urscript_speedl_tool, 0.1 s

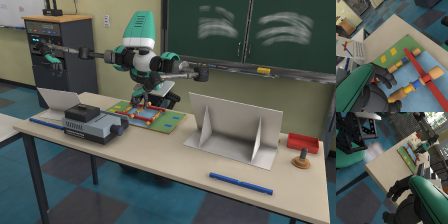R -765 579 1844, -5 98 -21, 96 -1 -27, 29, tips 15 25 125, 24 68 126, 7 68 126, -10 40 66, -21 39 59. L -152 660 1497, 0 100 0, 92 0 -40, 33, tips 15 -23 124, 23 -71 126, 6 -71 126, -10 -40 65, -21 -39 57. Base. Camera 715, 1 42 91, 100 -2 0

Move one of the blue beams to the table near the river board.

speedl(in_tool([0.004, -0.002, 0.003, 0.00, 0.00, 0.00]), a=5) # right
rq_move(178) # right
set_thumb([0.000, 0.000, 0.000]) # right
set_index([0.000, 0.000, 0.000]) # right
set_middle([0.000, 0.000, 0.000]) # right
set_ring([0.000, 0.000, 0.000]) # right
set_little([0.000, 0.000, 0.000]) # right
speedl(in_tool([-0.039, -0.019, -0.066, -0.06, 0.07, -0.56]), a=5) # left
rq_move(168) # left
set_thumb([0.000, 0.000, 0.000]) # left
set_index([0.000, 0.000, 0.000]) # left
set_middle([0.000, 0.000, 0.000]) # left
set_ring([0.000, 0.000, 0.000]) # left
set_little([-0.001, -0.001, 0.011]) # left
set_base([0.000, 0.000, 0.00])
